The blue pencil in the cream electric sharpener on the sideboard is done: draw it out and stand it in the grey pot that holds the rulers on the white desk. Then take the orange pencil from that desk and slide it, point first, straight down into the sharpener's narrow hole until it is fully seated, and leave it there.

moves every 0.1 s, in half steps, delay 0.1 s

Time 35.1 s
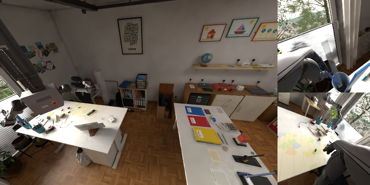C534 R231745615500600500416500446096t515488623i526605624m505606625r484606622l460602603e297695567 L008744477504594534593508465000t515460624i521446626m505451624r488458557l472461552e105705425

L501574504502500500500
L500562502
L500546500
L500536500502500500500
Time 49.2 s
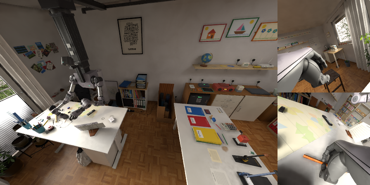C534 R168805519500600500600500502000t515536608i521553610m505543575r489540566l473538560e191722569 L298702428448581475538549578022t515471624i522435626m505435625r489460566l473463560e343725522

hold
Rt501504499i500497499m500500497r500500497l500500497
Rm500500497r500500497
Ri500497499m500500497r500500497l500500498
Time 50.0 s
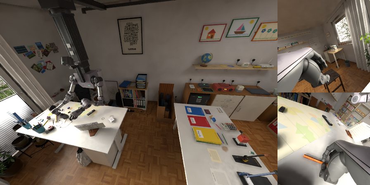C534 R168805519500600500600500502000t515537608i521553609m505543567r488541560l473538555e191722568 L298702428448581475539549578022t515471624i522435626m505435625r489460566l473463560e343725522

R502474500i500496499m500501499r500501499l500501499 L471502511493512509500
R500460498500504500500 L464504514491514509500
R505450491500508500500t501505498i500495497m500501498r500501498l500501498 L461502512492516511500
R514440475504518497500 L463504512492516511500
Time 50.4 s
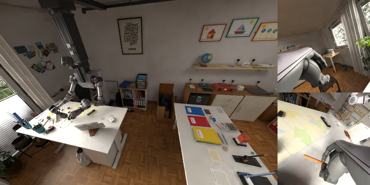C534 R169799518500600500600500500000t515537608i521553610m505544566r488542559l473538554e190723573 L291702430441577476542555572022t515471624i522435626m505435625r489460566l473463560e342726523

R524432462508530497500i500495497m500500497r500501498l500501498 L463504512492516511500
R525428455510536496500 L463504512492514511500
R526430457509536494500 L463502510491514509500
R527430455507538495500 L463502512491516509500
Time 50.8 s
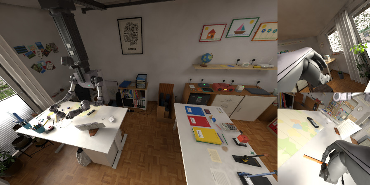C534 R174784510502600506598499478000t515537608i521553610m505544563r488543557l472539551e188723577 L283703433432570479545563563022t515471624i522435626m505435625r489460566l473463560e340727525

R527434455508536497500 L463502510492516511500
R529434455510536496500 L463504512492516511500
R527436455509536494500 L463502512492514511500
R527438455507536495500 L463502512491516509500
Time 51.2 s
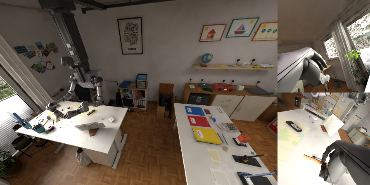C534 R180769501507599511588499453000t515537608i521553610m505544563r488543557l472539551e187722577 L275703435425564483547570553022t515471624i522435626m505435625r489460566l473463560e337727526

R527440455508538497500 L463504510491516509500
R527440455510538496500 L463502510492516511500
R527440455510536496500 L463502512492516511500
R527444455508536497500 L463502512492514511500
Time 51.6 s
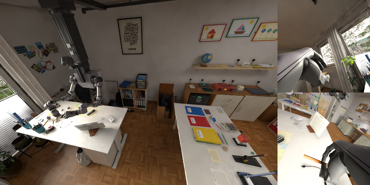C534 R186756491513598515572501430000t515537608i521553610m505544563r488543557l472539551e189723574 L266704438418556488547577543022t515471624i522435626m505435625r489460566l473463560e333727525

R525448455508536497500 L463504510491514509500
R527446455510536496500 L461504510491516509500
R527448455510536496500 L463502510492516511500
R528452457508536497500 L463502510492516511500
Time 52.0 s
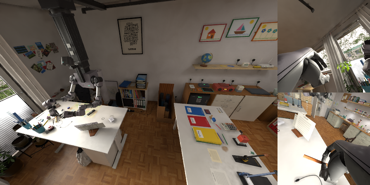C534 R191745483519597517553504416000t515537608i521553610m505544563r488543557l472539551e194723566 L259704440414550493545582534022t515471624i522435626m505435625r489460566l473463560e330726524

R528452457508536497500 L463504512493516509500
R527452455510536496500 L463502510491516509500
R526456457510536496500 L463504510491514509500
R528456457508536497500 L461504510492514511500
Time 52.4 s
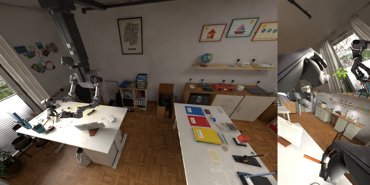C534 R199734472527595517525510404000t515537608i521553610m505544563r488543557l472539551e203723555 L249704443409542501541588522022t515471624i522435626m505435625r489460566l473463560e325724521

R526458457508536499500 L463502510492516511500
R528460457510536498500 L463502510491516509500
R527460455510536496500 L461502510491516509500
R528464457508534497500 L463502510491516509500
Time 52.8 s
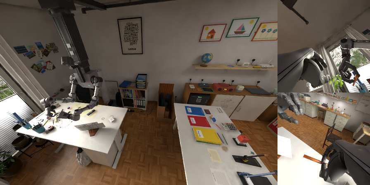C534 R204725464532593515502515401000t515537608i521553610m505544563r488543557l472539551e214719543 L242705445407536508537592513022t515471624i522435626m505435625r489460566l473463560e320721518

R528466457508536497500 L465502510493514509500
R528468457510536498500 L481502505497508505500
R526468461508534499500 L492502503
R517480477504520499500 L500500500500500500500
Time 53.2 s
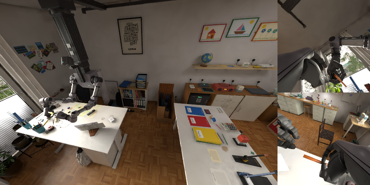C534 R211717453539591511473523406000t515537608i521553610m505544563r488543557l472539551e225713533 L235705448406531516532595505022t515471624i522435626m505435625r489460566l473463559e316717513

hold
hold
R500502500
L498502500
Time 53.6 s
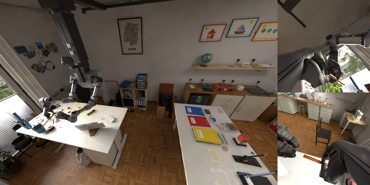C534 R212715452540591510467524409000t515537608i521553610m505544563r488543557l472539551e229711530 L235705448406531516532595505022t515471624i522435626m505435625r489460566l473463560e316717513

L482510503500500502500
L466518503501500504500
L462518504
Rt500505499i499494496m500501500r500500499l500501499 L466516505
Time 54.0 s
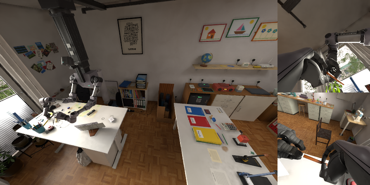C534 R212715451540591510467524408000t515537608i521553610m505544563r488543557l472539551e229711530 L230707448406529516530595505022t515471624i522435626m505435625r489460566l473463560e314716513

L471512507
L477510506
L488504502
hold
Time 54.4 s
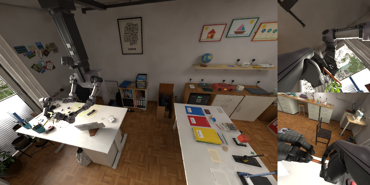C534 R212715451540591510468524408000t515537608i521553610m505545563r488543556l472540550e229711530 L224710449406529516530595505022t515471624i522435626m505435625r489460566l473463560e310714513

L500500500
hold
Lt500498500i500503500m500502500
Lt500495500i499506500m500505500
Lm500505500
Lt500496500i499506500m500505500
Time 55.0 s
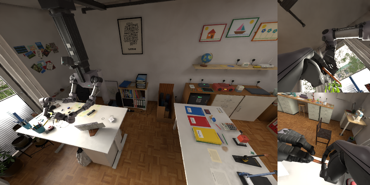C534 R212715451540591510468524408000t515537608i521553610m505545563r488543556l472540550e229711530 L224710449406529516530595505018t515470624i522437626m505436625r489460566l473463560e310714513

Lt500496500i499506500m500505500
Lt500496500i499506500m500505500
Lt500496500i499507499m500506500
Lt500496500i500503499m500506500
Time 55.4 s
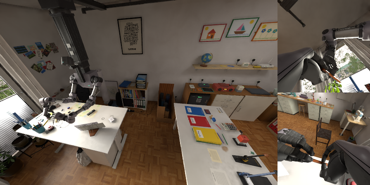C534 R212715451540591510468524408000t515537608i521553610m505545563r488543556l472540550e229711530 L224710449406529516530595505006t515464624i521444626m505443626r489460566l473463560e310714513

Lt500499500i500503499m500501500
Lt500496499i500503499m500501499r500500499l500500499
Lr500500497l500500498
Lt500495499i500505499m500502499l500500497
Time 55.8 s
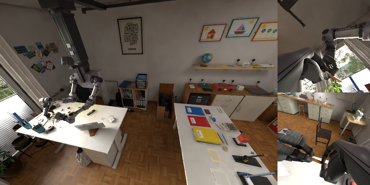C534 R212715451540591510468524408000t515537609i521553610m505545563r488543556l472540550e229711530 L224710449406529516530595505001t515462624i521447625m505447625r489460566l473462559e310714513

Lr500500497
Lt501496499r500499498l500499498
Lt501495498m500502499r500499498l500499498
Rt501503499i500495497 Lr500499498
Rt500501499i500498499
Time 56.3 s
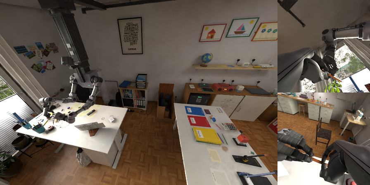C534 R212715451540591510468524408000t515537609i521553610m505545563r488543556l472540550e229711530 L224710449406529516530595505000t515462624i521448626m505447625r489459561l473462555e310714513

Rt500499500i500501500 Ll500500499
hold
Rt500499500i500501500
Rt500498500i500502500
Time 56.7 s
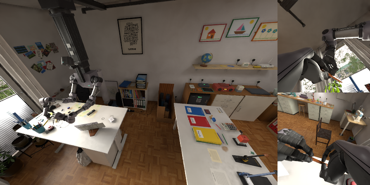C534 R212715451540591510468524408000t515536609i521553610m505545563r488543556l472540550e229711530 L224710449406529516530595505000t515462624i521448626m505448625r488459560l473462554e310714513

Rt500496500i500503500
Rt500494500i501508500m500499503r500499503l500499503
Rt501494500i501508500m500498507r500498506l501498505
Rt501497500m500498507r500497507l501498506
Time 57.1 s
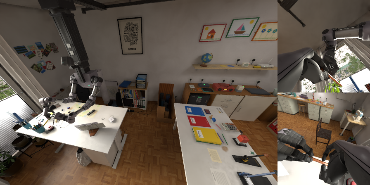C534 R212715451540591510468524408005t515532609i522559610m505545564r488542557l472540552e229711530 L224710449406529516530595505000t515462624i521448626m505448625r488459560l473462554e310714513

Rm500499507r500498506l500498505
Rm500500505r500499504l500499504
R498496498r500500503
R491482497
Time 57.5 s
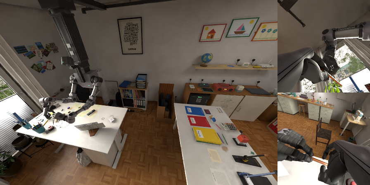C534 R212715451540591510468524408008t516530609i522563610m505543573r489540564l473537558e229711530 L224710449406529516530595505000t515462624i521448626m505448625r488459560l473462554e310714513

R484468499m500500501l500500501
R470470513499494504500
R456484531495486509500 L504500497
R448508553492478513500 L525498492505492493500
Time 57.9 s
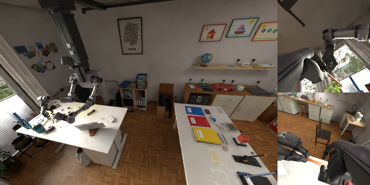C534 R207710453537592510470522407008t516530609i522563610m505543574r489540566l473537559e225709528 L224710449406529516530595505000t515462624i521448626m505448625r488459560l473462554e310714513

R444528566491474518500 L550494486510482486500
R443540574489472518500 L570494485516476483500
R443540574489470518500 L578492481515472481500t501495499i500505499r500500499
R443540574489470520500 L578490479515470481500t502494498i500505498l500499499
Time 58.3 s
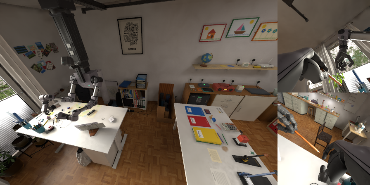C534 R194716467523597508487512402008t516530609i522563610m505543574r489540566l473537559e213717541 L236709446408538506538591518000t515462624i521448626m505448625r488459560l473462554e315720519

R446538569491474518500 L580492479517470481500t502493498m500502499r500499498
R466524542493484509500 L580492479517470481500i500505498m500503499l500499499
L579490477517470479500t501493498r500499498l500500499
R500500498500500500500 L579490475517472479500l500500499
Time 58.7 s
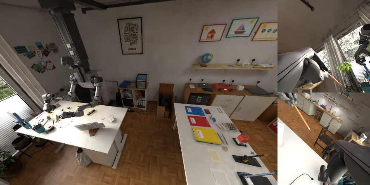C534 R185722479512599505502505400008t516530609i522563610m505543574r489540566l473537559e198723560 L254708441415551491545581538000t515461624i521448626m505448625r488458558l472461553e323726527

L579492475515472479500
L577494475515470479500
L575492476517470479500
L579492475517470479500
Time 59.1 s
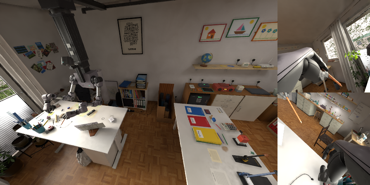C534 R185722479512599505501505400008t516530609i522563610m505543574r489540566l473537559e197723561 L271706435426565481546569556000t515461624i521448626m505448625r488458557l472461552e330728528

L579492475517470479500
L579492475517470479500
L579492473517470479500
L579492473517472479500
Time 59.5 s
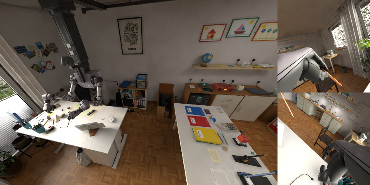C534 R185722478512599505501505400008t516530609i522563610m505543574r489540566l473537559e197723561 L289704430441577475540554574000t515461624i521448626m505448625r488458557l472461552e336727526

L579492473517472477500
L577492473517472477500
L577494473519470479500
L579492473517470479500
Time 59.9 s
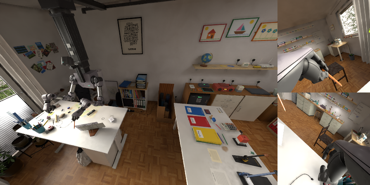C534 R185722479512599505501505400008t516530609i522563610m505543574r489540566l473537559e197723560 L306703424459588475530538587000t515461624i521448626m505448625r488458557l472461552e342724519

L579492473517470477500
L577494473517472477500
L579494473517472479500
L577494473517470479500
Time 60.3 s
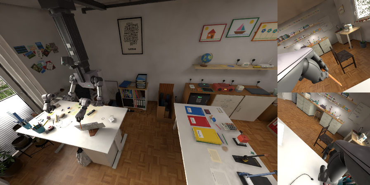C534 R185722479512599505501505400008t516530609i522563610m505543574r489540566l473537559e197723561 L322702420476595479517525595000t515461624i521448626m505448625r488458557l472461552e346718511

L579492473517470477500
L574492472517472479500
L571494474515474479500
L546496484510482486500
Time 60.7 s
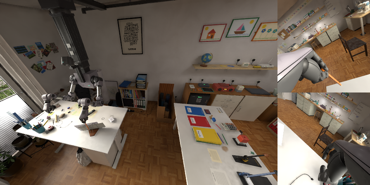C534 R185722478512599505501505400008t516530609i522563610m505543574r489540566l473537559e197723560 L342700414496599490496510599000t515461624i521448626m505448625r488458557l472461552e347711502

hold
R500500502 Lt501495498m500501499
Lt501496499m500501500r500501501
Ll500500501
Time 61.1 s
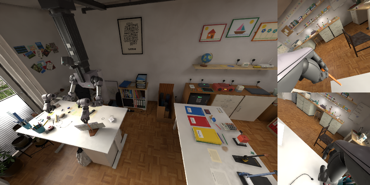C534 R185722479512599505501505400008t516530609i522563610m505543574r489540566l473537559e197723560 L346700413501600493491507599000t515461624i521448626m505448625r488458557l472461552e347708500

Lt501495499i500504499m500501500r500501502 B499503501
B498509503
B497515505
B497521507
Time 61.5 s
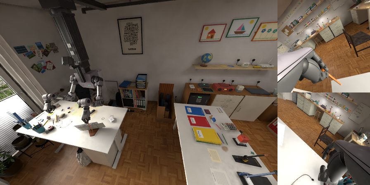C534 R188722478512599506502505400008t516530609i522563610m505543574r489540566l473537559e199723560 L349700413501600493490507599000t515462624i521448626m505448625r488459559l472461553e349708500

B495528509
B494534511
B493539512
B492544514
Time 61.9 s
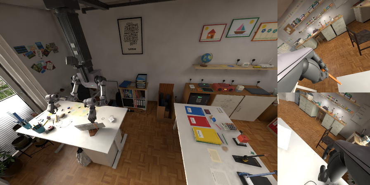C534 R201722475512599506504505400008t516530609i522563610m505543574r489540566l473537559e211723557 L364700413501600493488507599000t515462624i521448626m505448625r488459559l472461553e363708501

B491549516
B490553517
B489558518
B488562519
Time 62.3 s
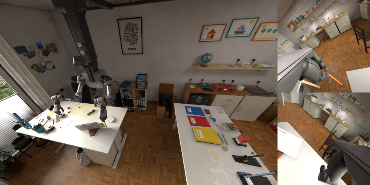C534 R231722469511599506509505401008t516530609i522563610m505543574r489540566l473537559e234723552 L397700416501600493483507598000t515462624i521448626m505448625r488459559l472461553e388708503

B488565521
B487567521
B487569522
L502500500 B486571522
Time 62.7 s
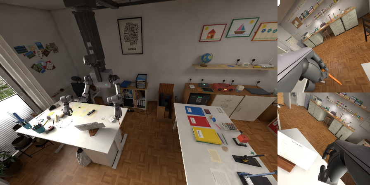C534 R267722464511599507516505401008t516530609i522563610m505543574r489540566l473537559e264723547 L436700422502600493477507597000t515462624i521448626m505448625r488459559l472461553e421708507

B486571523
B486572523
B487572523
B486573523
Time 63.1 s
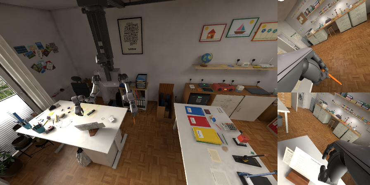C534 R308722461510599508522505403008t516530609i522563610m505543574r489540566l473537559e298723544 L479700430502600493470507595000t515462624i521448626m505448625r488459559l472461553e457708515

B486571522
B487569522
B488566521
B488563520
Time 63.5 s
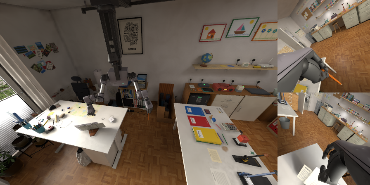C534 R347722461510599509529505404008t516530609i522563610m505543574r489540566l473537559e333723543 L520700442503600493464507593000t515462624i521448626m505448625r488459559l472461553e493708525

B488560519
B489556518
B491551516
B492547515
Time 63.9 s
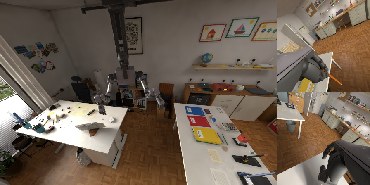C534 R381722463509599509534505406008t516530609i522563610m505543574r489540566l473537559e362723544 L554700454503600493459507591000t515462624i521448626m505448625r488459559l472461553e524708536

B492544514
B493538512
B494531510
B495526508
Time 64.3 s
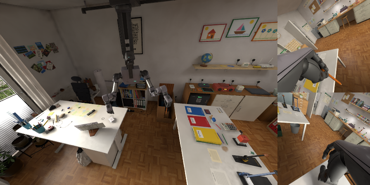C534 R404722466509599510538505408008t516530609i522563610m505543574r489540566l473537559e383723546 L578700463503600493455507589000t515462624i521448626m505448625r488459559l472461553e545708544

B496520506
B498515505
B499508503
B500503501
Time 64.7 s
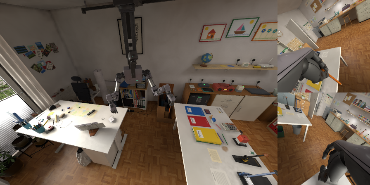C534 R413722467509599510539505408008t516530609i522563610m505543574r489540566l473537559e393723547 L587700468504600494454507588000t515462624i521448626m505448625r488459559l472461553e555708549

B501504501
B503510503
B504517506
B506524508
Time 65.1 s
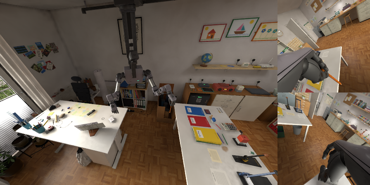C534 R416722467509599510540505408008t516530609i522563610m505543574r489540566l473537559e396723547 L590700468504600494453507588000t515462624i521448626m505448625r488459559l472461553e558708549

B507530510
B509535512
B510539513
B511544514
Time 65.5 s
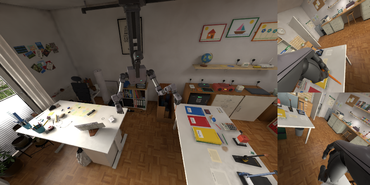C534 R436722463509599510543505410008t516530609i522563610m505543574r489540566l473537559e410723544 L610700471504600494450507586000t515462624i521448626m505448625r488459559l472461553e572708550

B511549516
B512554518
B513557519
B515561520
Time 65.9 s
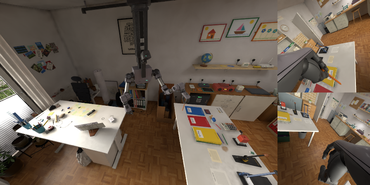C534 R465722460508599510548505412008t516530609i522563610m505543574r489540566l473537559e435723539 L638700477504600494446507584000t515462624i521448626m505448625r488459559l472461553e596708554

B515564522
B515566522
B516568523
B517570523
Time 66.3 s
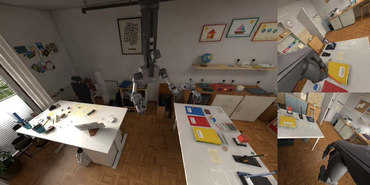C534 R503722458507599511553506416008t516530609i522563610m505543574r489540566l473537559e467723535 L675700486504600494440507580000t515462624i521448626m505448625r488459559l472461553e627708560

B516570523
B517572524
B517572524
B517572524
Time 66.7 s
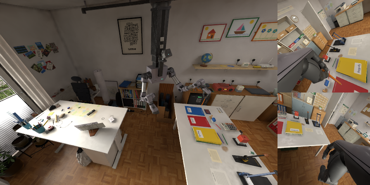C534 R546722459506599512559505420008t516530609i522563610m505543574r489540566l473537559e504723533 L715700499505600495435507575000t515462624i521448626m505448625r488459559l472461553e661708569

B516571524
B516570524
B515565522
B515564521
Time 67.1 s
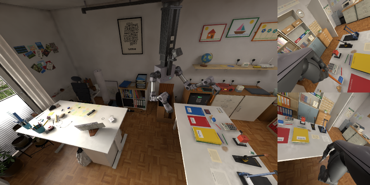C534 R588722462506599512565505424008t516530609i522563610m505543574r489540566l473537559e541723533 L754700514505600495430507571000t515462624i521448626m505448625r488459559l472461553e695708581

B515562520
B514558519
B513554518
B512550517
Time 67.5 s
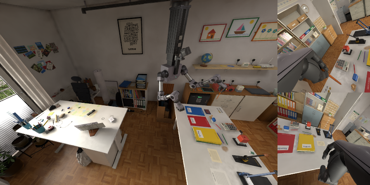C534 R623722467505599512569505428008t516530609i522563610m505543574r489540566l473537559e573723535 L785700529506600495425507566000t515462624i521448626m505448625r488459559l472461553e724708592

B511545515
B510541514
B508535512
B507530510
